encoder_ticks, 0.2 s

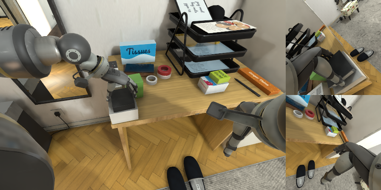R joints 124 33 -76 140 -124 109 -83, 577 -44 896, 0 0 -100, 100 0 0, 81, tips 13 -10 103, 18 89 104, 3 90 105, -11 90 102, -24 88 86. L joints 3 87 33 133 86 -52 -3, 573 277 831, -2 2 -100, -73 68 3, 81, tips 13 7 105, 18 -88 105, 3 -87 105, -10 -86 102, -23 -82 89. Torso joints 77. Camera 353 44 1155, 59 38 -71, 55 -84 0
3462,2428,1183,3645,637,3285,1098,81,13,-10,103,18,89,104,3,90,105,-11,90,102,-24,88,86,2086,3036,2426,3559,3028,1452,2018,81,13,7,105,18,-88,105,3,-87,105,-10,-86,102,-23,-82,89,77

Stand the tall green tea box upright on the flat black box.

3462,2428,1183,3644,636,3284,1097,81,13,-10,103,18,89,104,3,90,105,-11,90,102,-24,88,86,2112,3063,2446,3538,3079,1432,2012,81,13,10,104,18,-89,105,3,-90,105,-10,-90,102,-24,-87,86,77
